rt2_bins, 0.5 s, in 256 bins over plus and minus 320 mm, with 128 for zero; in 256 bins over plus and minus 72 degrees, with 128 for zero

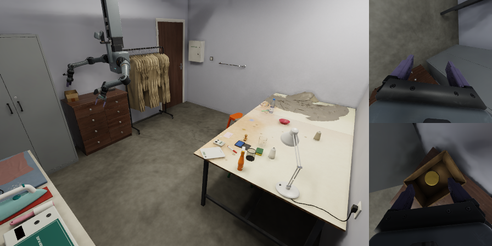R 548 -600 358, 31 -21 -93, -56 -83 0, 84. L 440 240 264, 48 -1 -87, 81 -36 46, 82. Base. Camera 1148 2517 1125, -61 -64 -46, -73 69 1

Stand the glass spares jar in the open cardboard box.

1 128 128 128 128 128 128 26 128 128 128 128 128 128 32 128 128 128
